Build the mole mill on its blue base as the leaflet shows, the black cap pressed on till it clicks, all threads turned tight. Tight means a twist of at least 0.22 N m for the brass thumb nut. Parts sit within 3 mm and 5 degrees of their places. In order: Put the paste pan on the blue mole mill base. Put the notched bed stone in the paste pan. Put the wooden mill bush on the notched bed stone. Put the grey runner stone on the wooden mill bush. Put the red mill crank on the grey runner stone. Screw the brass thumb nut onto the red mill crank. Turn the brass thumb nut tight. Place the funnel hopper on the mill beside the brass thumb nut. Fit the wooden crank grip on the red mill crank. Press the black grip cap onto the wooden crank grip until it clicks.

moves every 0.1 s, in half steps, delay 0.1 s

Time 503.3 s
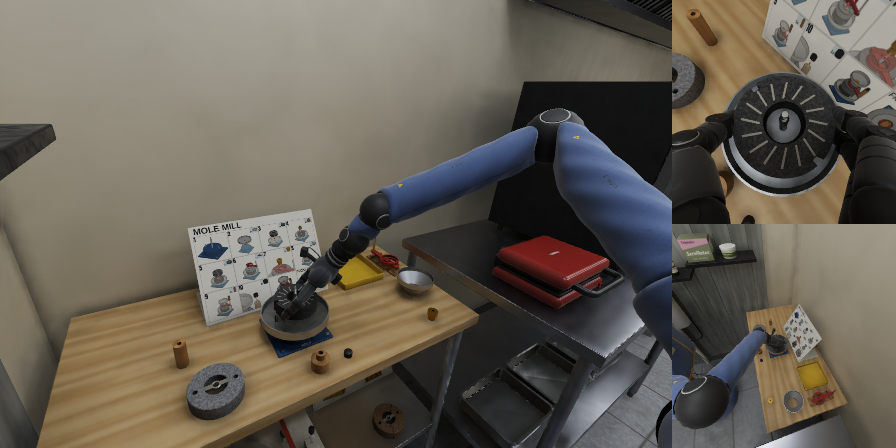C523 R479637434443581513524501597117t500429677i515569679m485570678e625516428

R500492496
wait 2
R500498496502500498500
R498502496502500496500
R498506496500500494500
R498506498500500496500
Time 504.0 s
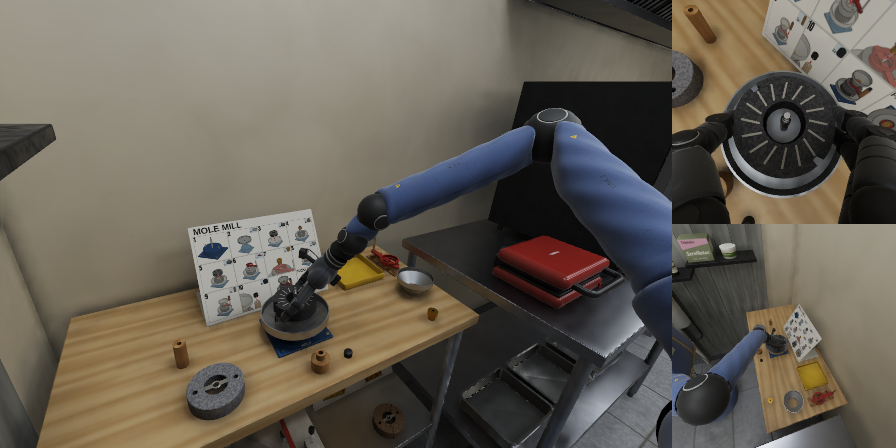C523 R479639434444582514524500597117t500429677i515569679m485570678e623516428

R500506496
R502506496
hold
hold
R500492496
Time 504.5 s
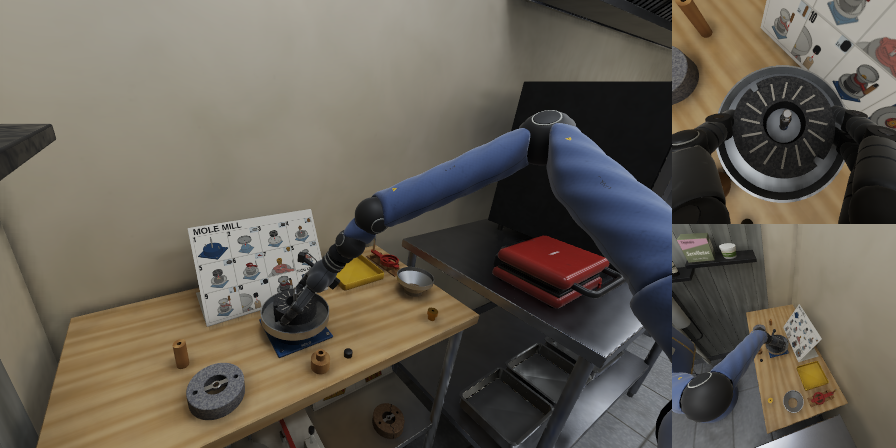C523 R479642434445583513524500597117t500429677i515569679m485570678e621517428

hold
R500494496
R500502496
R500508498
R500512498
R500510498
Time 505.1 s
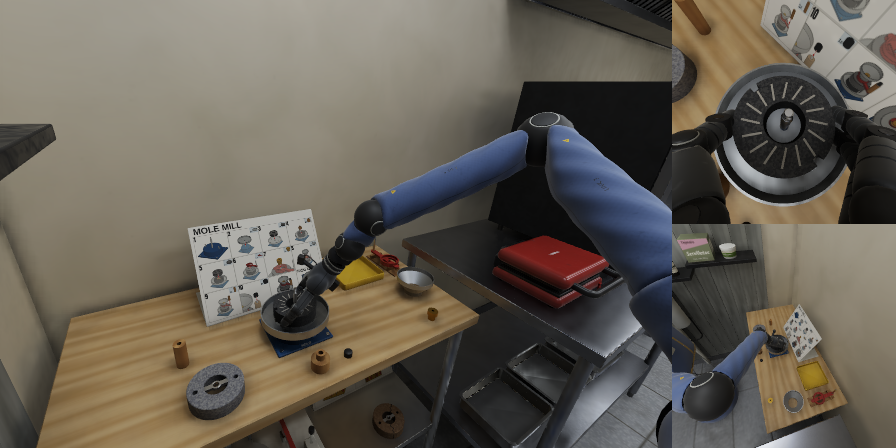C523 R479644434445583513524500597117t500429677i515569678m485570678e620519429

R502504496t500525501m500486501
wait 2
R500498496t500518502i500484501m500489501
R500494496t500506501i500495501m500496501
Rt500499500i500501500m500501500
R500492498t500498500i500502500m500502500
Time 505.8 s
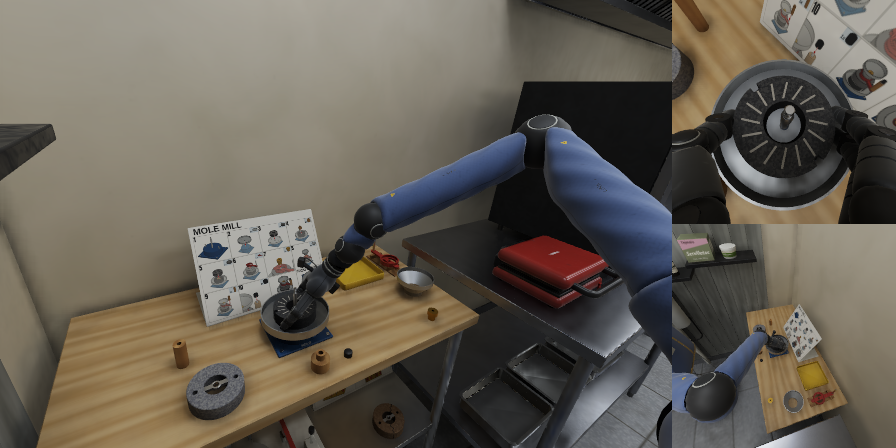C523 R479645434445583514524500597119t500428678i515570679m485571678e620520429

R500480498t500497500i500503500m500503500
R500468496t500496500i500504500m500504500
R500450496t500494499i500506500m500505500e507472487
R500434496500502498500t500496499i500504500
R507424483499508490500
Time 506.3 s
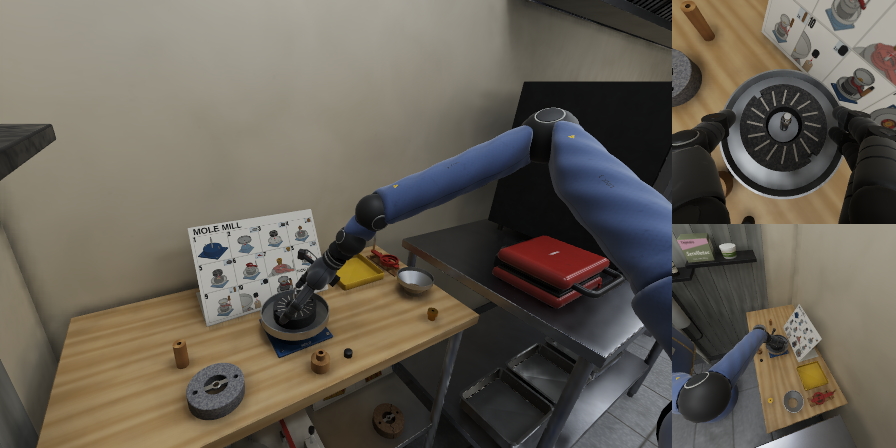C523 R479636434445583514524500597132t500422677i515576679m485576678e622513426

R515428465497516480500
R529452434489526467500
R543482410485536457500e410426451
R554504398480542451500e396440452
R556516395476542450500e399466461
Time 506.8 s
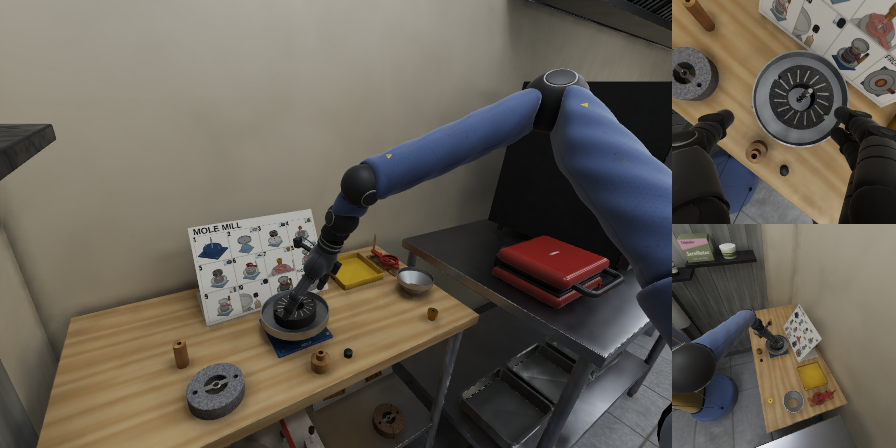C523 R489627416475596514548500588132t500421677i515576679m485577678e607495415

R551534408477538456500e412498481
R542552425479530465500e428524499
R526560452486518479500e449536512
R512558475e465538517
R505544490e479530514
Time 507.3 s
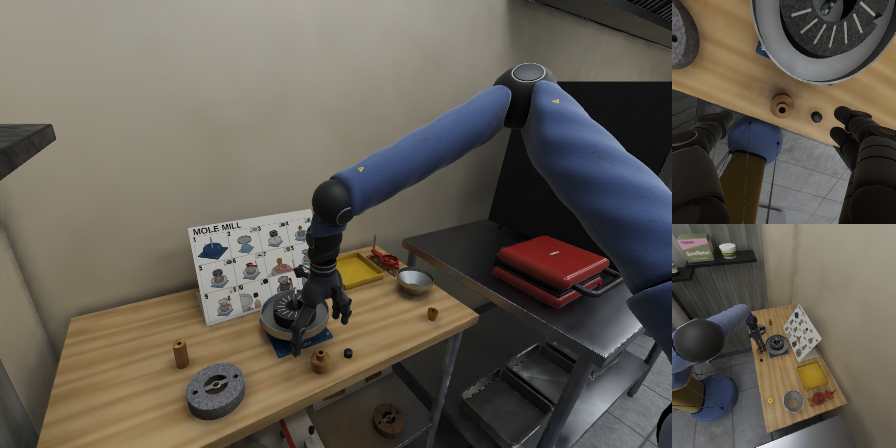C523 R499640400500600503566498575132t500421677i515576679m485577678e592499414

R502526494
R500512496
R500506498
hold
hold
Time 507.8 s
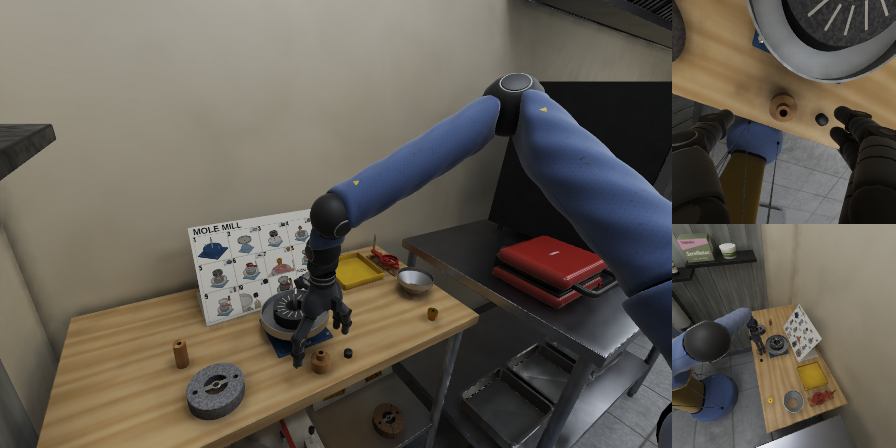C523 R499644400501600502566498576132t500421677i515576679m485577678e590501415

hold
R498500496t500510500i500493499m500491500
R498506496t500514500i500489499m500488500
R498512496i500489500m500488500
R500516496500502500500i500488500m500488500
R500518496t500503500i500487500m500488500
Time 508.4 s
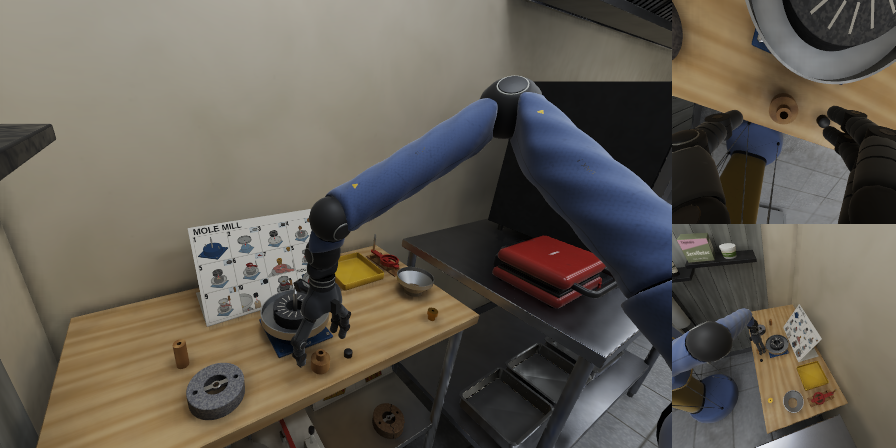C523 R499647400501600502566498575107t500435677i515564678m485564678e589503416

R500518496t500503500i500488500m500488500
R498516496t500506500i500488500m500488500
R498512496t500508500i500488500m500488500
R500508498t500509500i500488500m500488500
R500506498t500509500i500488500m500488500
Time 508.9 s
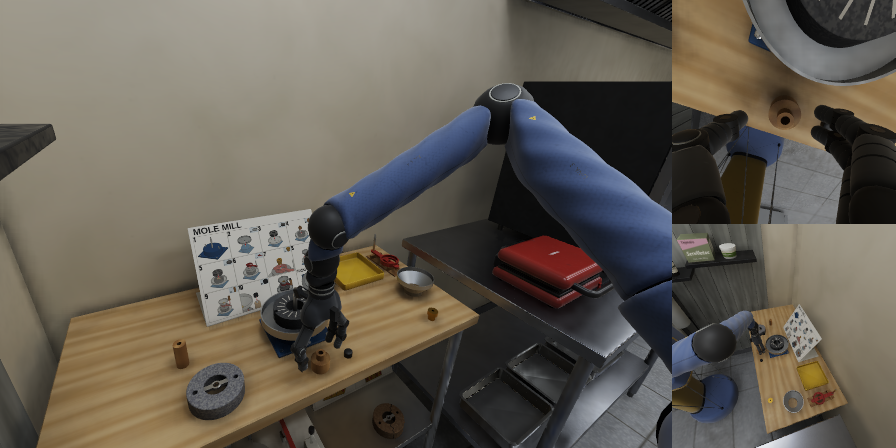C523 R498651399501600502566498575080t500443677i515546678m485546678e588506417

R500504498t500509500i500488500m500488500
R500502496t500511500i500488500m500488500
R500500496t500512500i500495500m500495500
Rt500512500i500495500m500495500
Rt500512500
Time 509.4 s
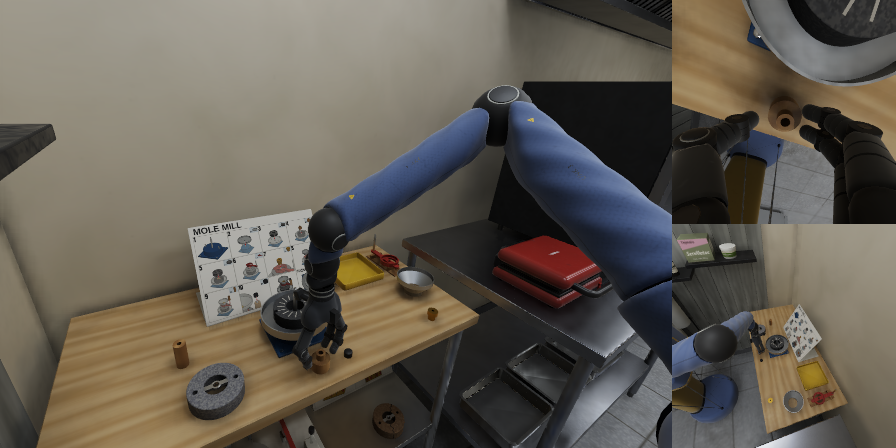C523 R499652399501600502566498575053t500457677i515533678m485533678e588507418

R500498498t500502500i500496500m500497500
Rt500508498i500492498m500492498
Rt500502500i500499500m500499500
Rt500508498i500496499m500496499
Rt500505501i500495501m500496501
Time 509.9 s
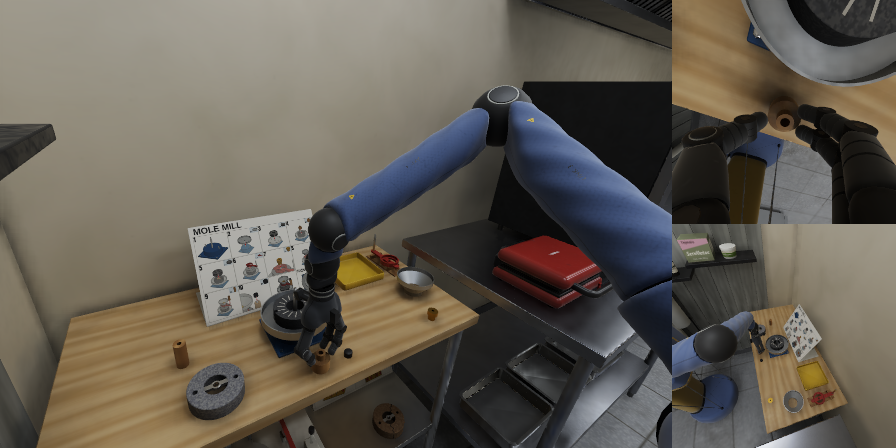C523 R499652399501600502566498575037t500468676i515527677m485527677e588507418

Rt500511501i500490501m500490501
Rt500510501i500491501m500491501
Rt500506500i500495500m500495500
Rt500505500i500497500m500497500
Rt500506498i500494498m500495498
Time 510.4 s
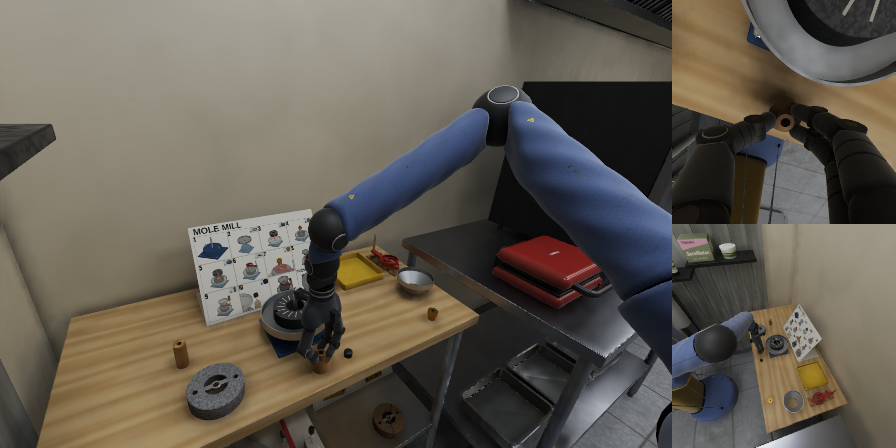C523 R499652399501600502566498575017t500478677i515518678m485518678e588507418

Rt500510496i500491497m500492497
Ri500493497
R500486496t500507497i500494498m500493498
R500472498t500506498
R498450502
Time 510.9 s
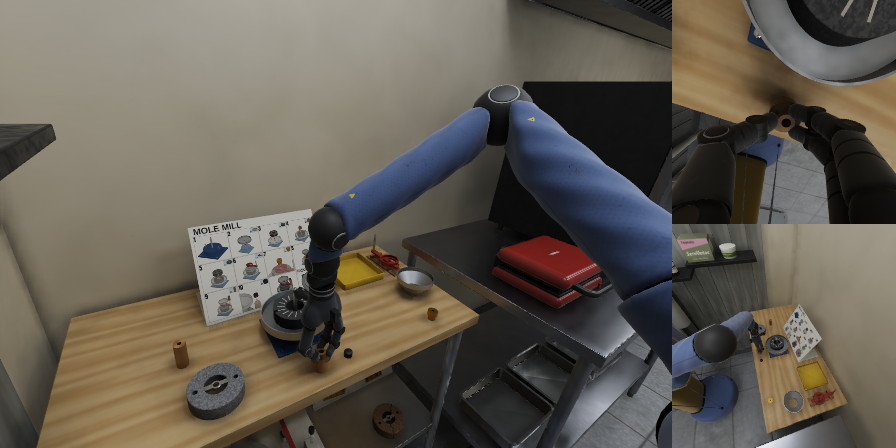C523 R499650399501600502566498575012t500481676i515515677m485517678e589505417

R493430509m500494498e517462483
R482412523i500496499e514452475
R471402542500500498500t500506498m500495499e508454473
R462404557e500462474
R457408567t500505498e490466473
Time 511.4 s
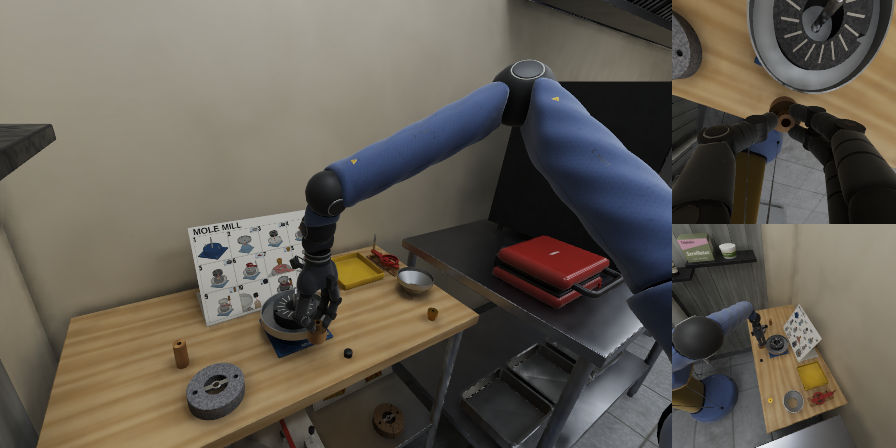C523 R494630406501600502566498575013t500481676i515515678m485517678e592496412

R455410572m500495498
R455410570t500504499i500497499
R457414565m500496498
R458422561
R464450553m500497499
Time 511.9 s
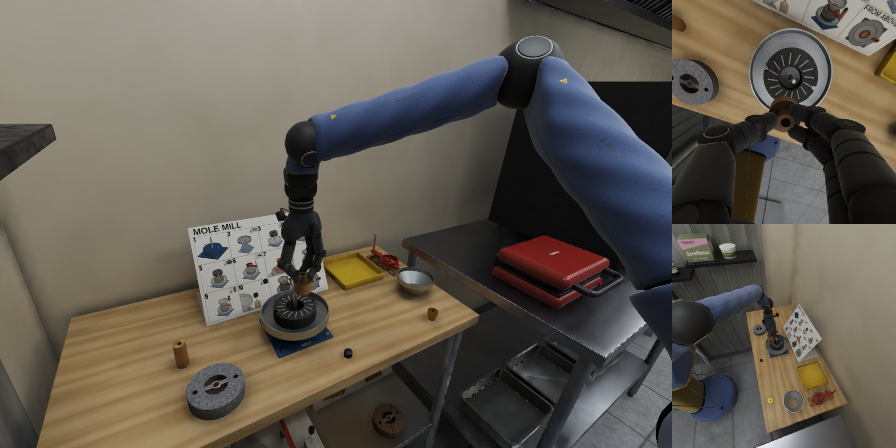C523 R482606427501600501566498575013t500480676i515515678m485516678e586486403

R471484542
R482520525
R493542511i500498499
R500540500t500504499
R500524498
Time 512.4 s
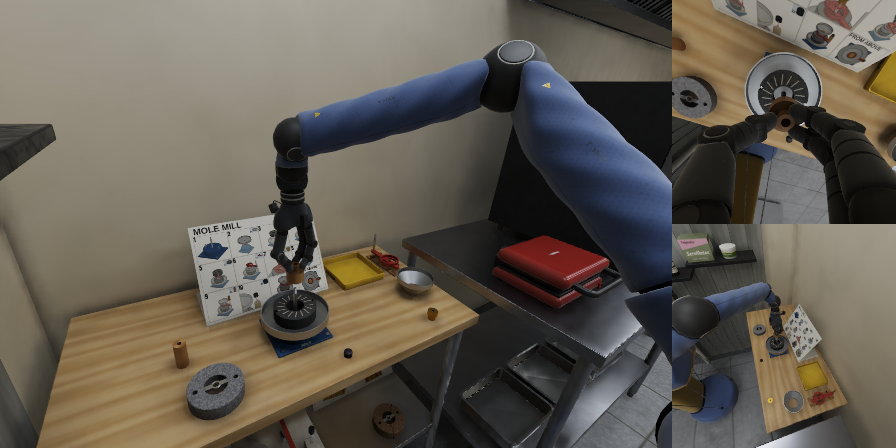C523 R478610434501600502566498575013t500480676i515516678m485517678e581490404

R500510496
R500504496
R500500496
Rt500503499m500497499
hold
hold
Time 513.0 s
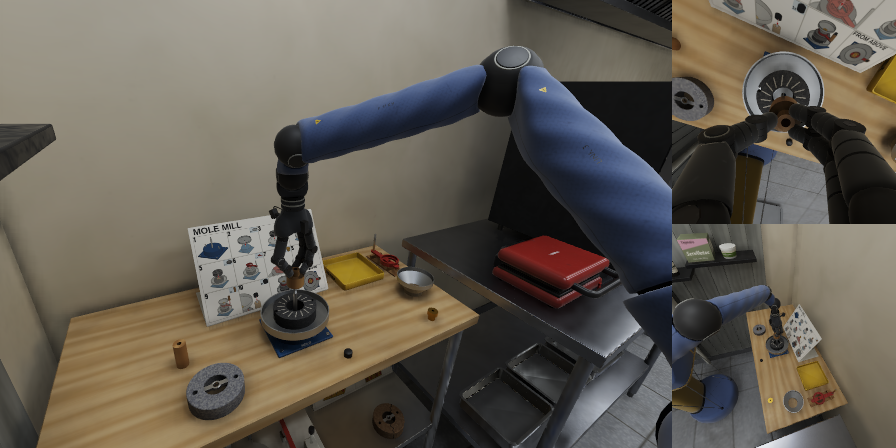C523 R478612434501600502566498575013t500480677i515516678m485517678e581491405

R498502496
R496508496
R498514496
R498520498
R500528498
R500538496
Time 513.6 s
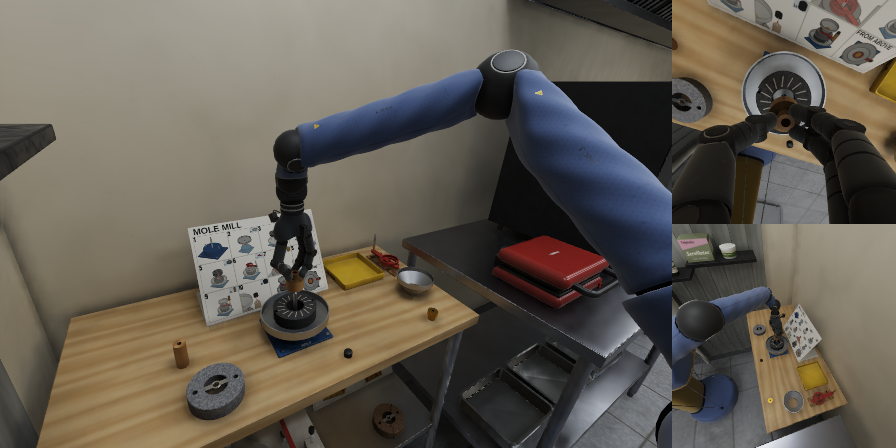C523 R477616434501600502566498575013t500480677i515516678m485517678e579494407

R500546496
R498552496e486542523
R498546496e492550529
R500538496e494546527
R500526498i500498500e493532517
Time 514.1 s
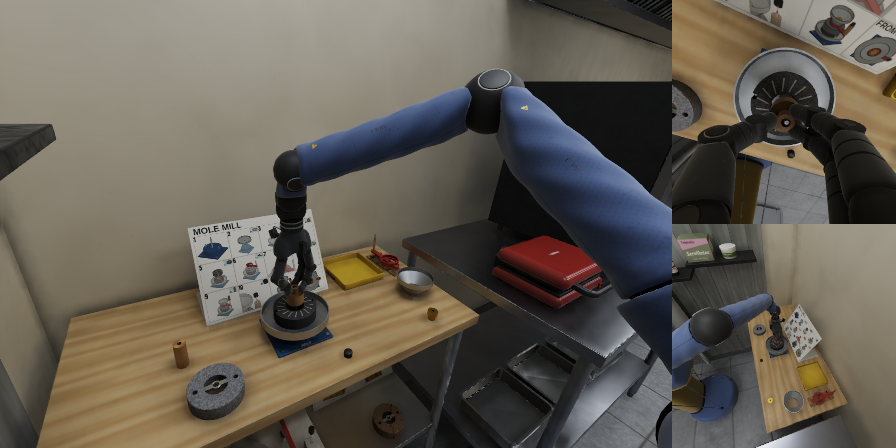C523 R477629434502600502566497575013t500480677i515516678m485517678e578503412

R500520496
hold
R498502496
hold
Rt500502499i500498499m500497499
hold
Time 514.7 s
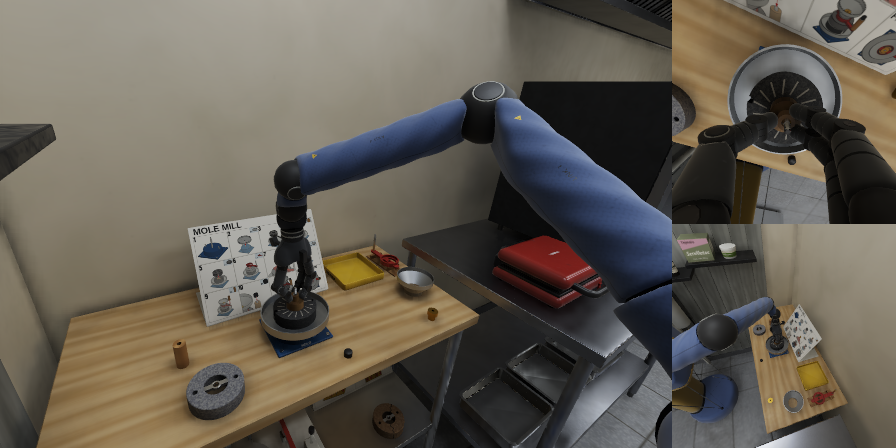C523 R477633434501600502566498575014t500481676i515516678m485517678e578505413

R500504498
R500512498
R498518496t500503499m500496499
R498520496t500504499i500497499
R498520496
R498516496
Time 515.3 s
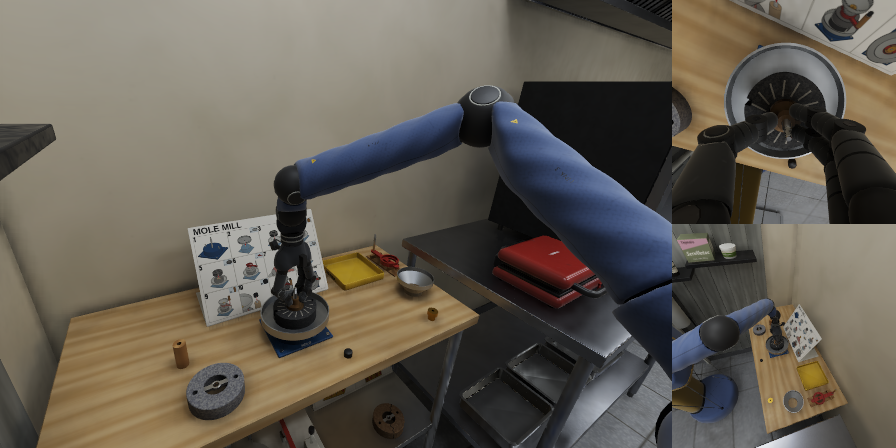C523 R477637434501600502566497575013t500481676i515516678m485517678e577508415

Rt500503499
R500500498t500502499i500498499
Rt500501500m500497499
Ri500499500
Ri500499500
R498498496t500501500m500499500
R498496496500500498500t500499500i500501500m500501500
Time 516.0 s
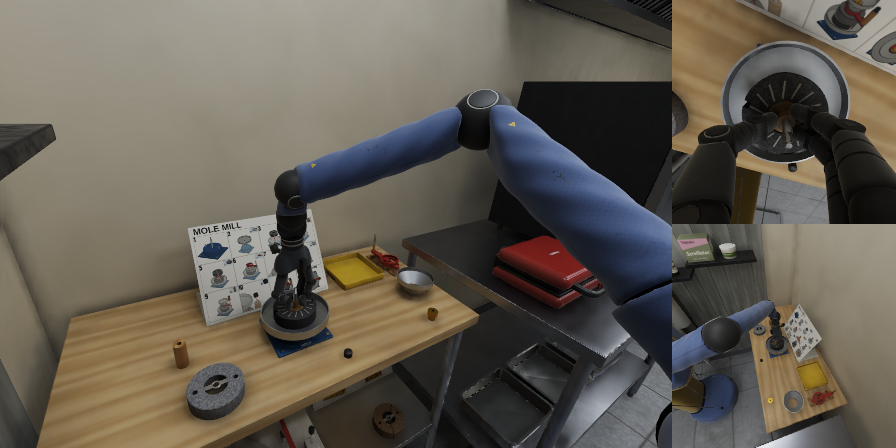C523 R477639434501600502566498575013t500481676i515516678m485518678e577509415

Rt500497500i500502500m500502500
R500496498t500496500i500504500m500503500
R500484498t500494500i500505500m500504500
R500466496t500485500i500516500m500513499
R495440492502500502500t500478500i500521500m500519500
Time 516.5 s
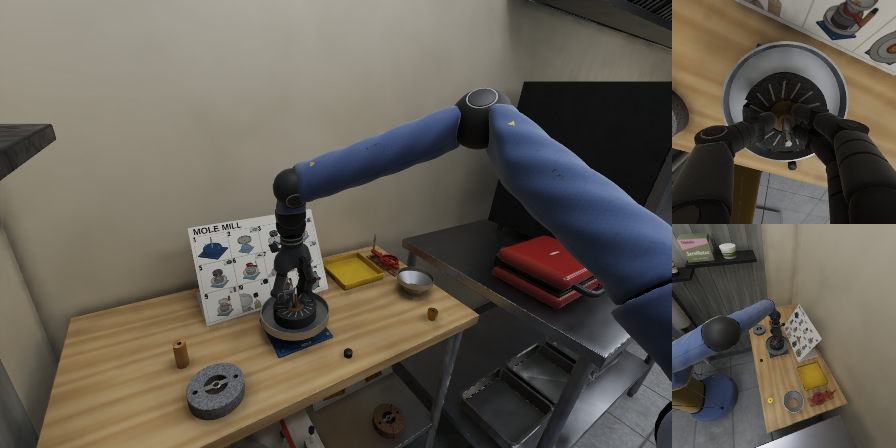C523 R477637434502600502566497575022t500477676i515520678m485522678e577508415

R491422483504500506500t500475500i500525500m500525500
R479422459509500511500t500474500i500527500m500527500
R463434437513500515500t500474500i500528500m500528500
R447464412518498521500t500475500i500529500m500528500
R436488396522498526500t500475501i500526500m500528500e491486489
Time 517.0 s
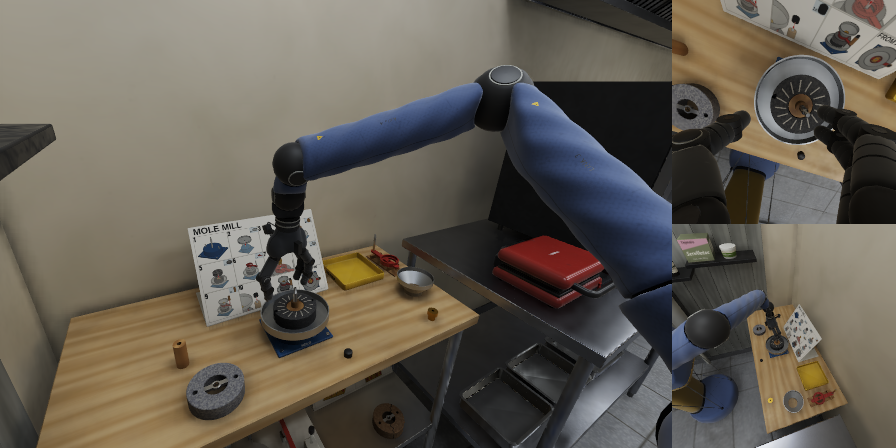C523 R471620424493599510566498575096t500440677i515558679m485558679e581498411

R433504389522500528500t500483500i500518499m500518499e477492488
R431506387522500530500t500489500i500511499m500511499e463496483
R433510387522498530500t500494499e448500476
R433514389522498530500e431502467
R436532395522498530500
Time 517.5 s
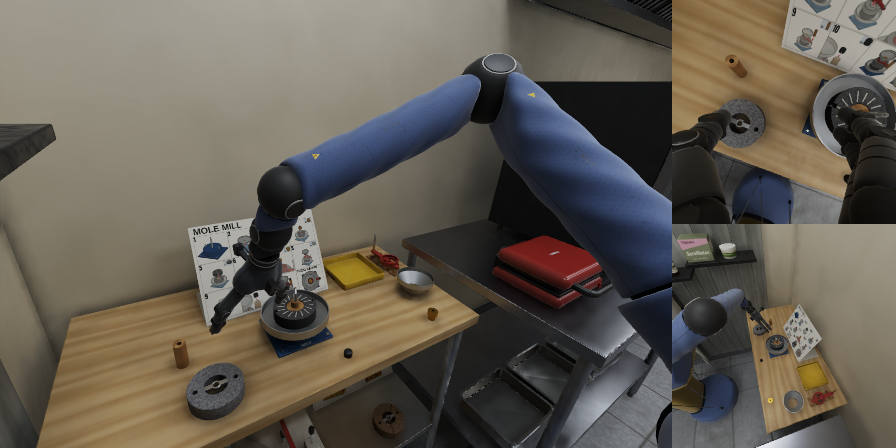C523 R451622393466589531566499575143t500416677i515581678m485582678e569494402

R441554402522498528500t500501500
R456578425518500523500t500501500
R470592448513500517500
R486584471e437558493
R495566488e462546501
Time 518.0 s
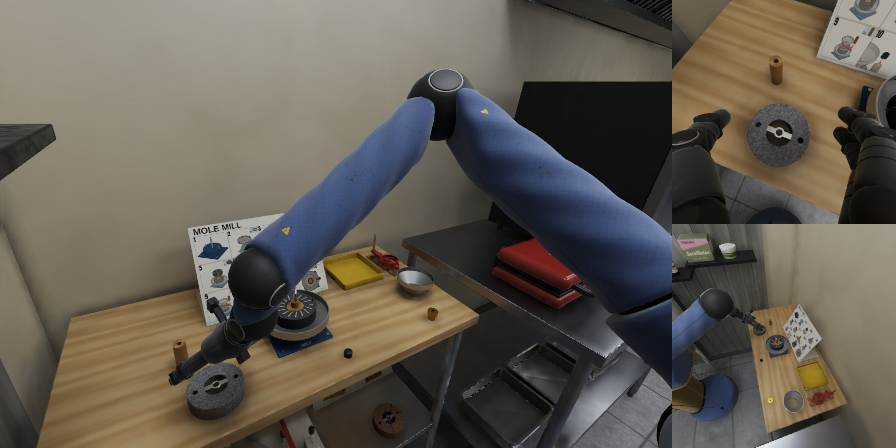C523 R441641377452577542566500575142t500417676i515582678m485582678e546505395

R500544496e481534507
R502526498e488524507
R502514498
hold
R500502498
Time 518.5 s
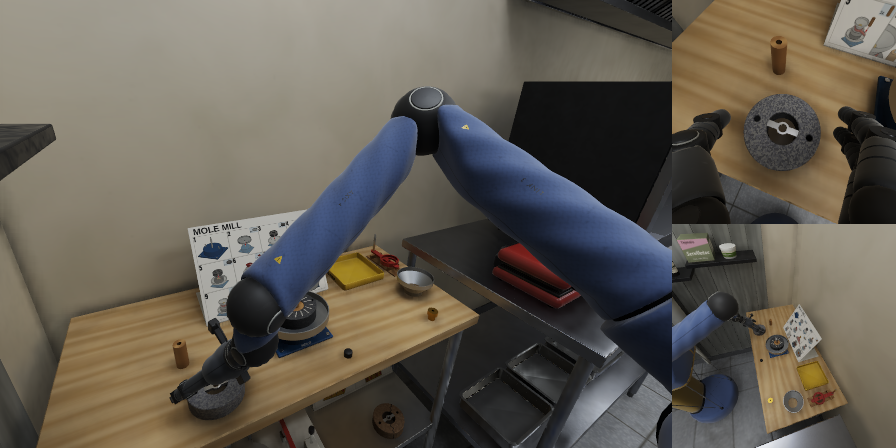C523 R441648376451576542566500575142t500417676i515582678m485582678e542510395

hold
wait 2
R500506496
R502516494500500502500
R502526494
R502532496
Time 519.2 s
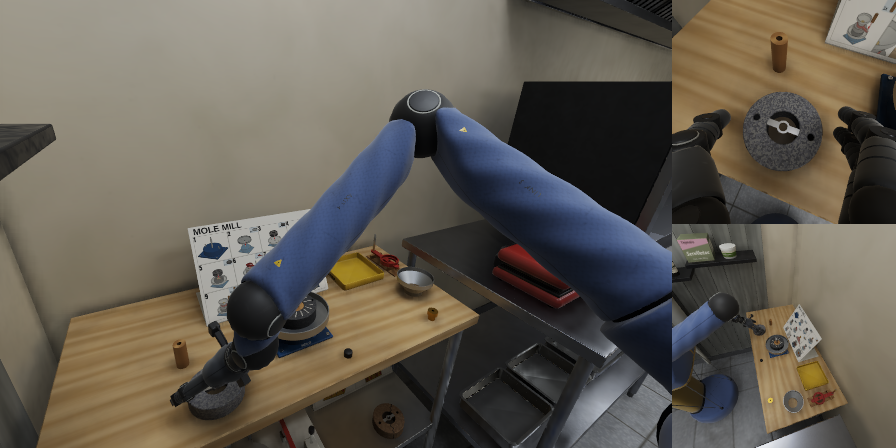C523 R441651376451576542566501575142t500417676i515582678m485582678e541513396

R502534498
R500528498
R500520496
R500514496
R500508498
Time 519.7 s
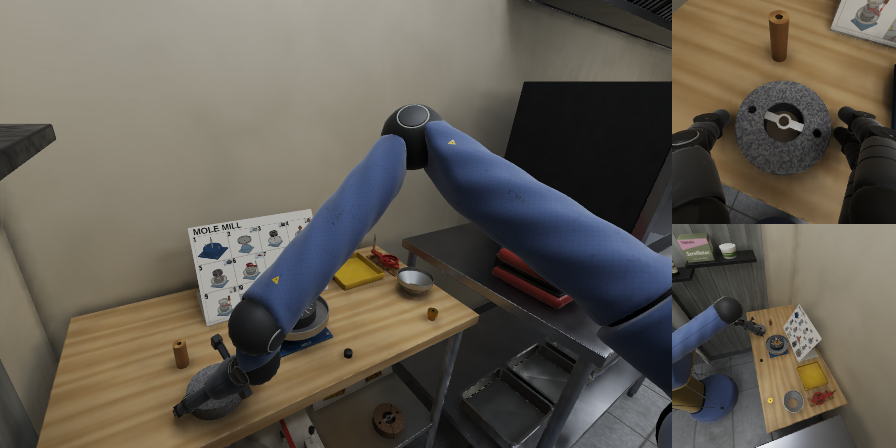C523 R441658376451576542566501575142t500417676i515582678m485582678e539518397

R500502498
R500500498
hold
hold
Rt500505500i500495500m500495500
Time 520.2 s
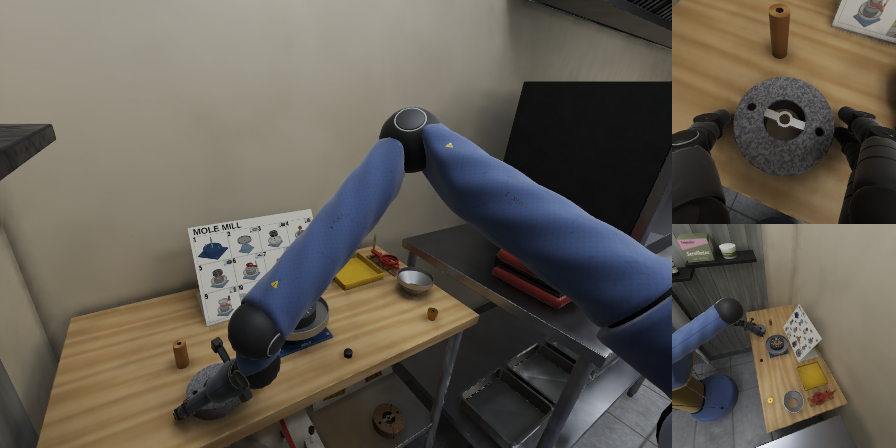C523 R441659376451576543566501575142t500417676i515582678m485582678e538519397

hold
Ri500495500m500495500
R500498498t500502500i500495500m500494500
Rt500502500i500495500m500494500
Rt500502500i500495500m500493501
Rt500503500i500495500m500493501
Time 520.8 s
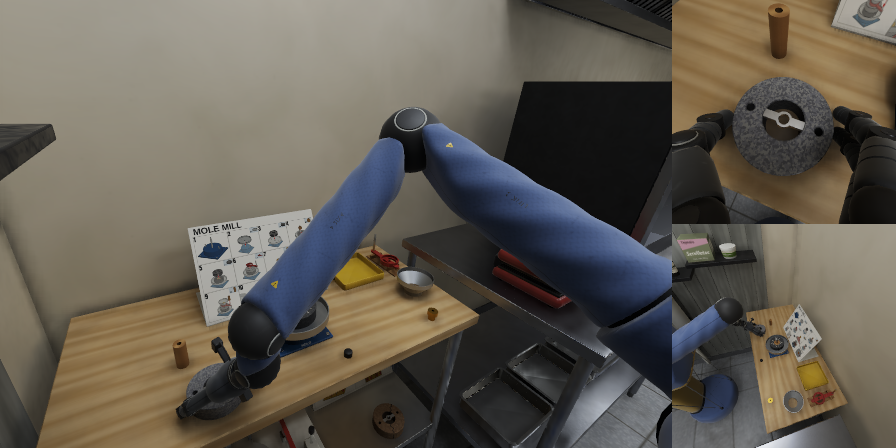C523 R441659376451576543566500575129t500423677i515573678m485576677e538519397

Rt500503500i500495500m500493501
Rt500503500i500495500
Rt500503500i500499500m500494500
Rt500498500m500494500
Rt500498500m500494500
Rm500493500
Rt500505501i500496501m500495501
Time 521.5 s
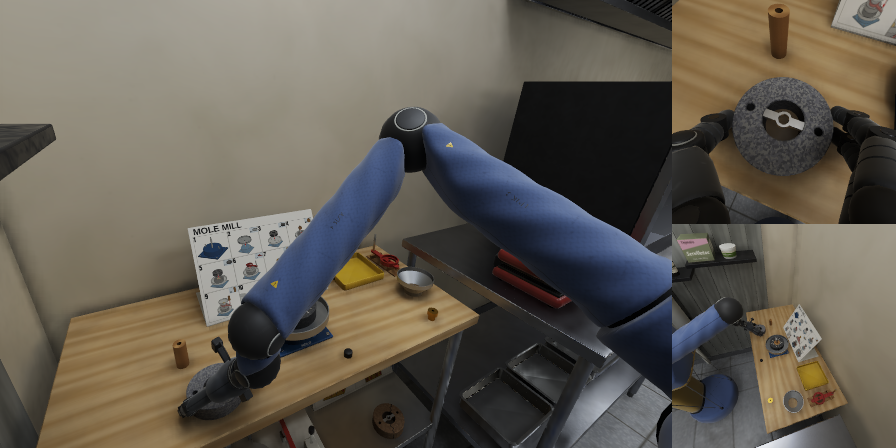C523 R441659376451576543566500575123t500424677i515570678m485569677e538519397

Rt500516502i500489502m500488502
Rt500525501i500482501m500482502
Rt500526501i500479501m500478502
Rt500526500m500478501
R500492498i500478501m500477501
R500482498
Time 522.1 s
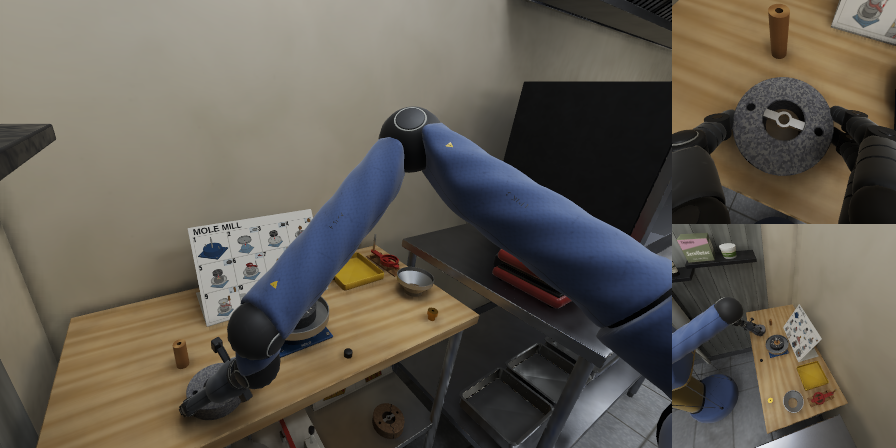C523 R441659376451576543566500575117t500429677i515568678m485569678e538518397

R502458502m500478501e518472499
R506432506
R520412521
R535410543
R547420567
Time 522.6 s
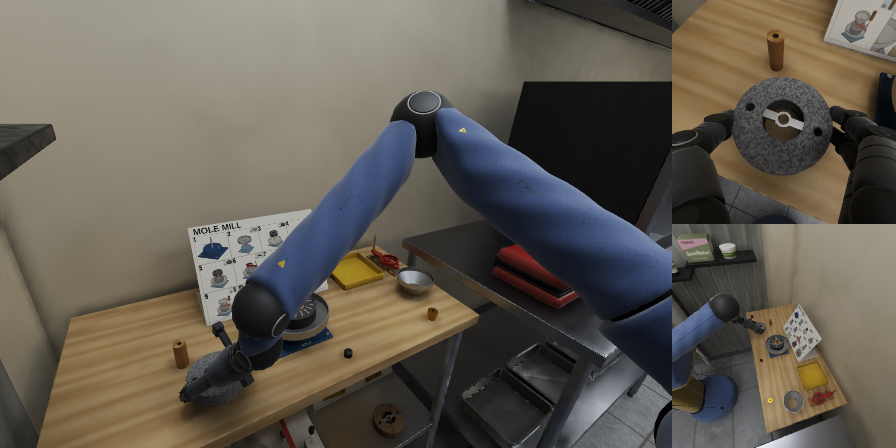C523 R443646380451576542566501575117t500428677i515567679m485567678e550507399

R552434576e599464539
R554438580500502500500e601468537
R556438580e605474536
R556440578e607480536
R554440580e607484530
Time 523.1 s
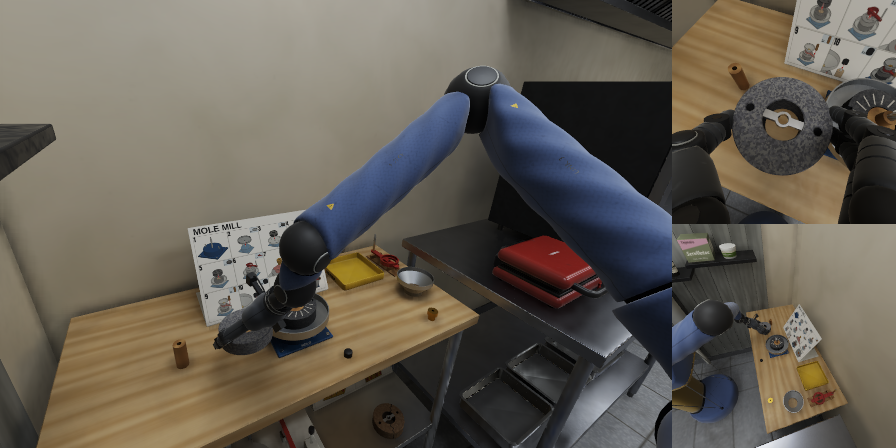C523 R458630400451576543566501575117t500428677i515568679m485567678e578498409

R554440580e608486526
R554440578e606490522
R556440578502502500500e604492520
R556444576e600498519
R547466569e584508518
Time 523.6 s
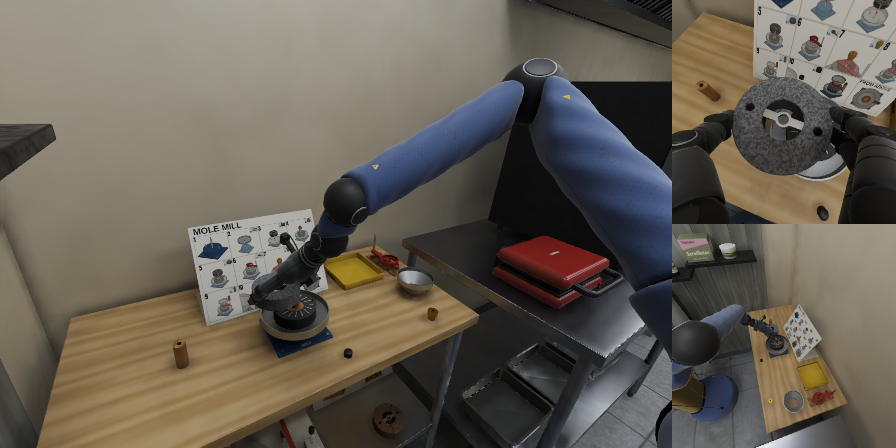C523 R472616422451576543567500574117t500428677i515568679m485567678e606494414

R538500553e558522522
R524532532e526534524
R511550515e502540524
R502548502e489536519
R500532494e491526515
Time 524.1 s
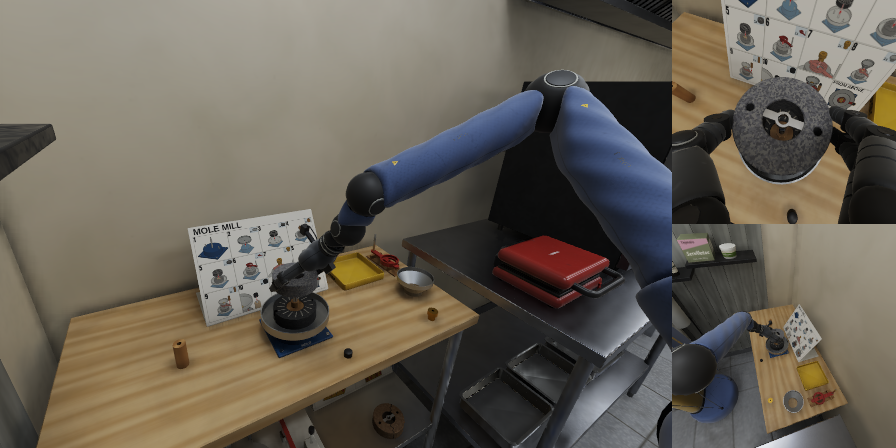C523 R479622434452576543567500574117t500428677i515568679m485567678e611501419

R502514494e497516508
R502504496e500512506
R502498496e502510506
Re502506504
R500494496
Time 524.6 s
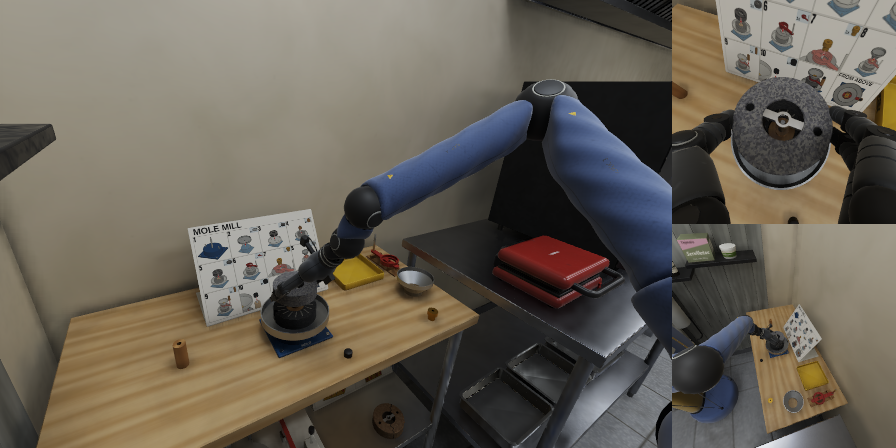C523 R480626433451576544567500574117t500428677i515568679m485567678e611503420

hold
hold
R500500496500500498500
R502508496
R500518496
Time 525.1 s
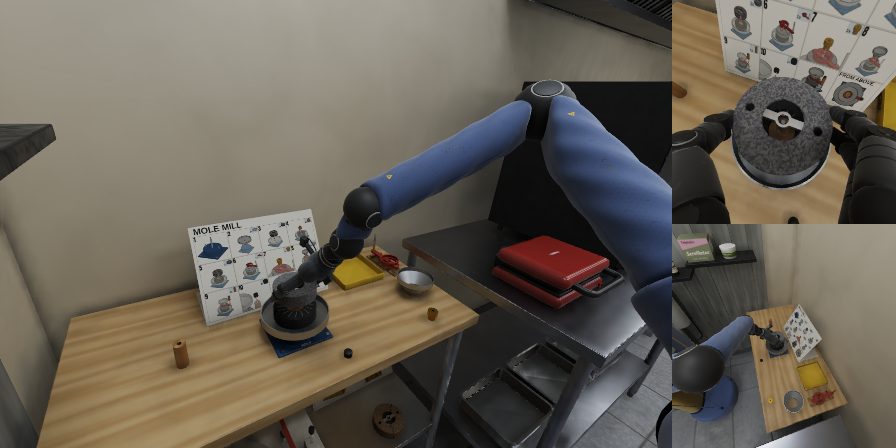C523 R479628433452576543567500574117t500428677i515567679m485567678e610503420

R500524496e502540522
R500526496e508558531
R502526498
R500518496
R500512494
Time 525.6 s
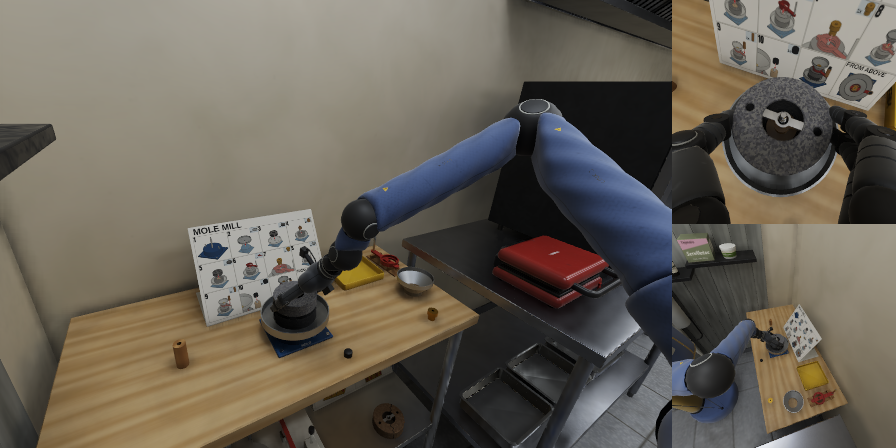C523 R480636434452576543567500574117t500428677i515567679m485567678e609513425

R500504494
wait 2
R500498498t500520502i500485501m500485501
R500496498t500507501i500495501m500495501
Rt500499500i500501500m500501500
R498492498t500498500i500502500m500502500
R498482496t500497500i500503500m500503500
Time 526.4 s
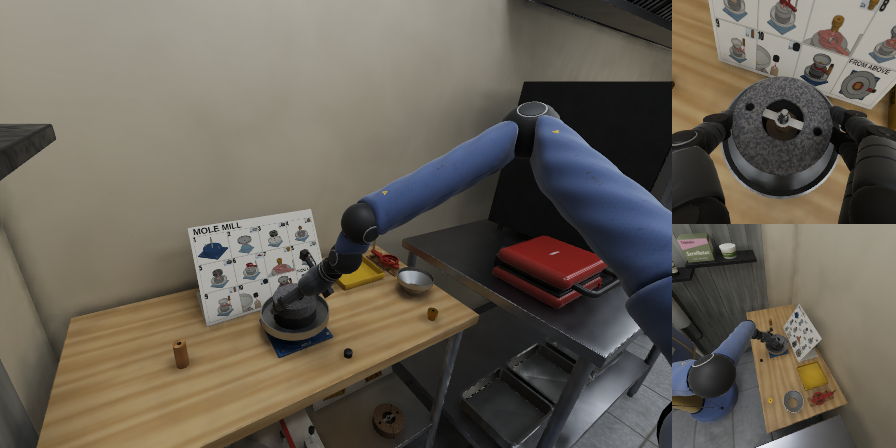C523 R480637433452576543567500574120t500426677i515569679m485569678e609513426

R500468496t500497500i500504500m500504500
R500452496t500495500i500507500m500508500
R502436500t500497500m500506500
R509426509498502498500t500499500e533464483
R522426524496504496500e543464483
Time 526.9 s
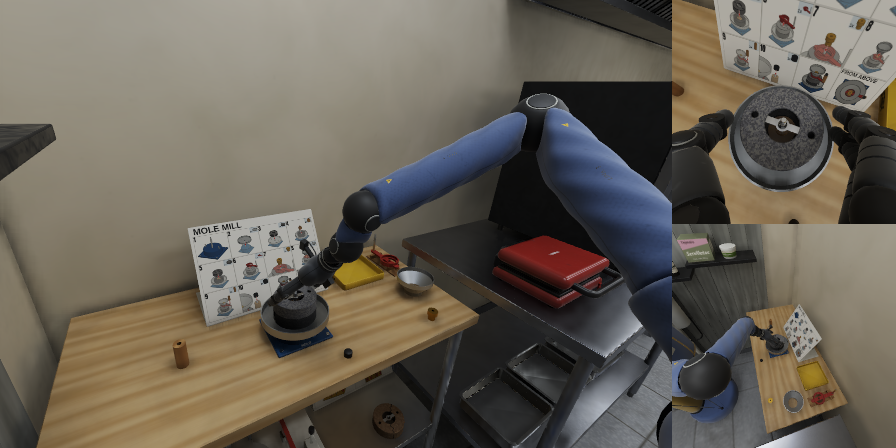C523 R480625434452576543567500574133t500420676i515576679m485576678e614506422

R544452549496508494500t500501500i500501499e554482492
R561482570493514492500e558502504
R573504585489520489500e547512507
R575510591485526487500e533510506
R577512592483528485500e529526514
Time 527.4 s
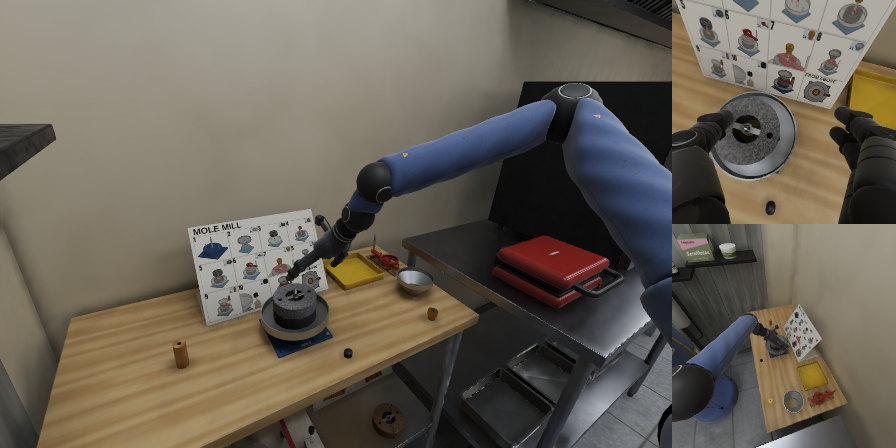C523 R495619451462582543575501566133t500421676i515577678m485576678e627504422

R577512590483530485500e532548524
R579514590483530487500
R579514592481530487500
R579512592481530489500
R577512590481532489500
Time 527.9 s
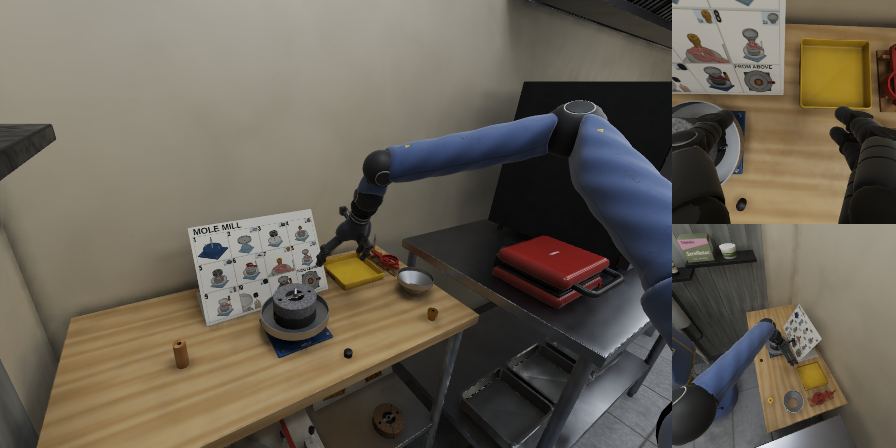C523 R516623476482592534590502543133t500421676i515577678m485577678e634513426

R579514592481532491500e493524513
R579514594479530492500e487524513
R581514592479530494500e485528513
R579514592480530496500
R579512592480530496500
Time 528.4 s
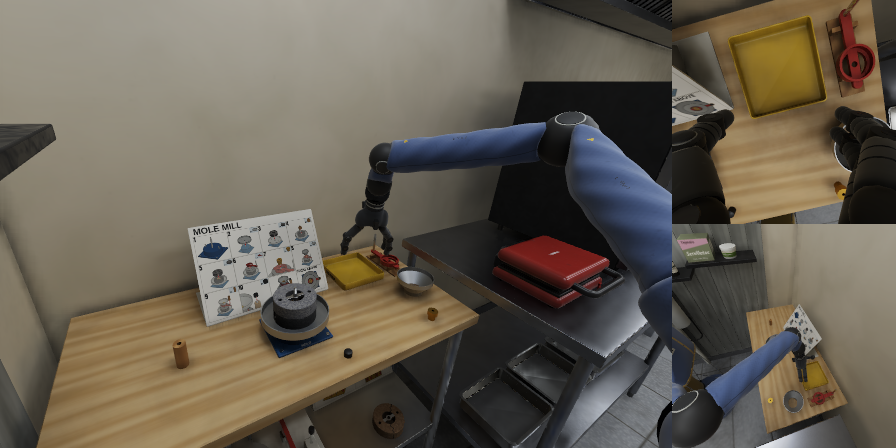C523 R538628501495598518599502516133t500421676i515577678m485577678e632520429

R579514592480528496500
R579514592482526497500
R577518590486522499500
R568534575492514501500
R552550556496508498500
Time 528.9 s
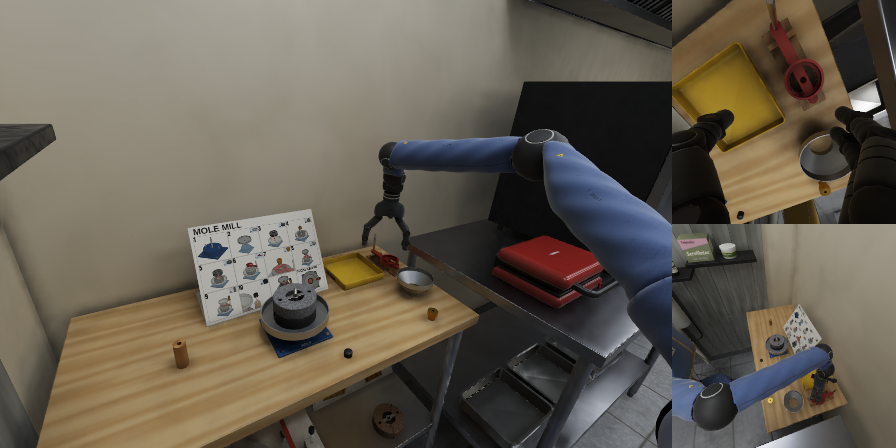C523 R557632524498600502600502495133t500421676i515577678m485577678e623529432

R533556534500504498500
R511552513
R504538500
R500522496
R498510496
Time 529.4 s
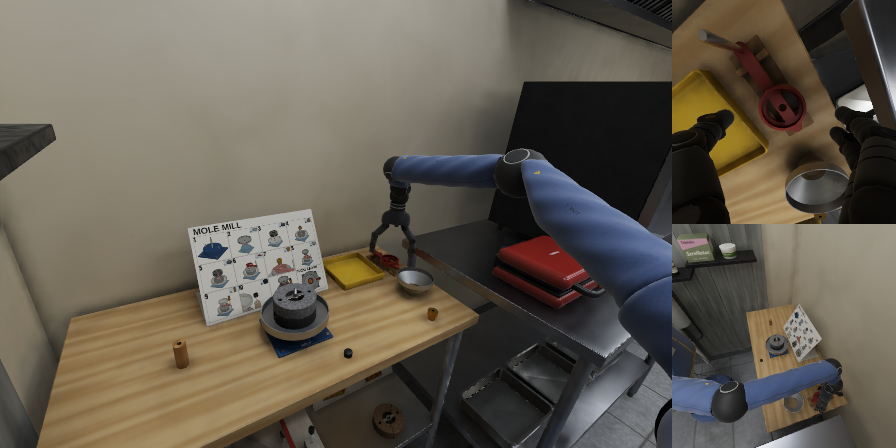C523 R565646532499600500600501491133t500421676i515577678m485577678e618540435

R498506496
hold
hold
hold
hold
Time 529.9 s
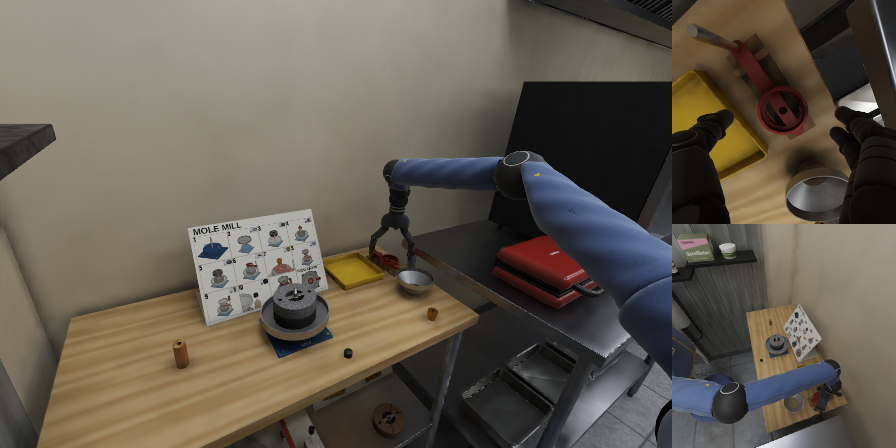C523 R565648533499600500600501491133t500421676i515577678m485577678e618541436

hold
R498504500t500509500i500491500m500492500
R496512502502498498500t500512500i500487500m500488500
R496520502t500511500i500487500
R498522498t500507500i500487500m500489500
R500518496t500504500i500494500m500490500
